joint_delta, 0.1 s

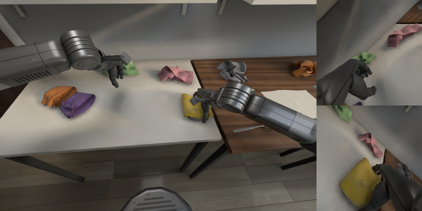R joints 61 58 -57 125 -140 80 -121, 489 -228 10, 2 0 -100, 100 0 2, 96, tips 15 -20 118, 21 114 119, 4 118 118, -13 114 118, -28 108 100. L joints 108 40 -94 104 62 -68 61, 583 118 113, 5 -1 -100, -98 18 -5, 36, tips 15 -22 125, 21 -72 126, 4 -72 125, -12 -73 121, -27 -75 109. Torso joints 175. Base. Head -5 42. Camera 161 -7 469, 61 -6 -79, -9 -100 2

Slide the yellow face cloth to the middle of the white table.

R512500505501530519494500t499490495i500509494m500507495r500507495l499511491 L501500500501500499500499t500500500i500500500m500500500r500500500l500500500 B500500500
